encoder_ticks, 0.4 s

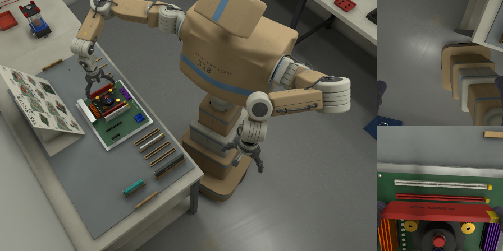R joints 102 78 -123 92 -67 2 -56, 299 -545 86, 0 1 -100, -94 34 0, 126, tips 0 -73 146, 0 71 146. L joints 144 28 -124 105 -73 42 -111, 369 254 360, 0 0 -100, 0 -100 0, 126, tips 0 75 146, 0 -74 147. Torso joints 553. Base. Camera 811 318 1388, -39 -26 -88, -54 84 0
3206,2931,648,3097,1281,2071,1415,126,0,-73,146,0,71,146,3681,2361,633,3238,1215,2531,785,126,0,75,146,0,-74,147,553,0,0,2048

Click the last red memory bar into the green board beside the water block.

3201,2929,648,3096,1286,2070,1416,111,0,-22,149,0,-8,134,3681,2361,633,3238,1215,2531,785,126,0,75,146,0,-74,147,553,0,0,2048
